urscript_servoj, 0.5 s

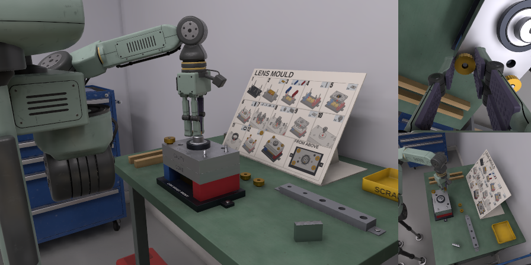R joints -84 112 61 120 56 102 20, 558 94 987, 0 0 -100, -91 -41 0, 26. Torso joints 569. Base. Camera 76 -605 1188, 56 79 -24, 81 -58 -4
servoj([-1.4599, 1.9575, 1.0628, 2.0863, 0.9723, 1.7799, 0.3514])
rq_move(200)
set_torso([0.569])
set_base([0.000, 0.000, 0.0000])

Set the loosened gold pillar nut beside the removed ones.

servoj([-1.4667, 1.9669, 1.0637, 2.0831, 0.9639, 1.7736, -0.8529])
rq_move(211)
